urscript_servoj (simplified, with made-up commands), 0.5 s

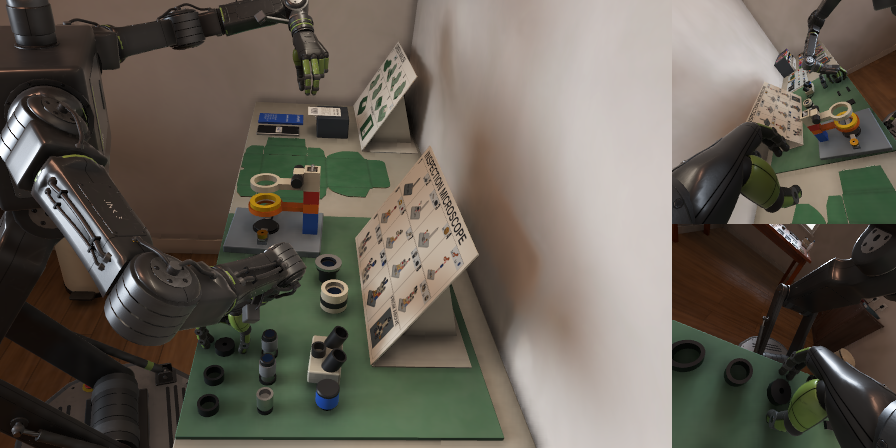R joints 53 63 -85 105 102 -81 -114, 272 -274 24, -1 -1 -100, -87 50 0, 52, tips 15 13 125, 23 81 125, 6 81 125, -10 40 66, -21 39 59. L joints 87 44 -70 49 123 -92 -75, 569 290 313, 1 -18 -98, -9 98 -18, 51, tips 15 -14 124, 24 -80 125, 6 -80 125, -10 -41 66, -21 -39 59. Torso joints 437. Base. Camera 209 -1028 778, 28 79 -54, 95 -30 6
right: servoj([0.9250, 1.0942, -1.4852, 1.8272, 1.7747, -1.4083, -1.9863])
right: rq_move(116)
right: set_thumb([0.015, 0.013, 0.125])
right: set_index([0.023, 0.081, 0.125])
right: set_middle([0.006, 0.081, 0.125])
right: set_ring([-0.010, 0.040, 0.066])
right: set_little([-0.021, 0.039, 0.059])
left: servoj([1.5227, 0.7676, -1.2199, 0.8573, 2.1486, -1.6097, -1.3156])
left: rq_move(120)
left: set_thumb([0.015, -0.014, 0.124])
left: set_index([0.024, -0.080, 0.125])
left: set_middle([0.006, -0.080, 0.125])
left: set_ring([-0.010, -0.041, 0.066])
left: set_little([-0.021, -0.039, 0.059])
set_torso([0.437])
set_base([0.000, 0.000, 0.0000])

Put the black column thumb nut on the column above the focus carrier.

right: rq_move(208)
right: set_thumb([0.015, 0.027, 0.123])
right: set_index([0.023, 0.069, 0.125])
right: set_middle([0.006, 0.069, 0.125])
left: set_middle([0.006, -0.079, 0.125])
